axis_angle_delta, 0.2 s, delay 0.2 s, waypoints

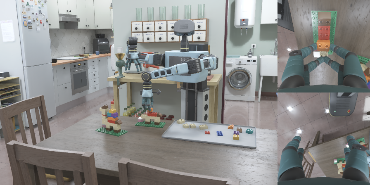R 292 -320 334, 0 0 -100, 0 100 0, 112, tips 19 -66 131, 19 66 131, -19 66 131, -19 -66 131. L 501 3 113, 0 0 -100, 91 41 0, 24, tips 18 19 130, 19 -21 131, -19 -4 125, -19 5 126. Camera 1879 1183 609, -72 -66 -21, -67 74 -2

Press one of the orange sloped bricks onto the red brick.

right position: 0.0 0.0 0.0; rotation: -0.15 0.02 -0.99 0.6; thumb: 0.0 0.0 0.0; index: 0.0 0.0 0.0; middle: 0.0 0.0 0.0; ring: 0.0 0.0 0.0
left position: 0.0 0.3 -0.4; rotation: -0.19 0.98 0.00 1.5; gripper: 1.0; thumb: 0.0 -2.9 -1.4; index: 0.0 4.6 -3.0; middle: 0.0 2.6 -1.9; ring: 0.0 -2.7 -2.0
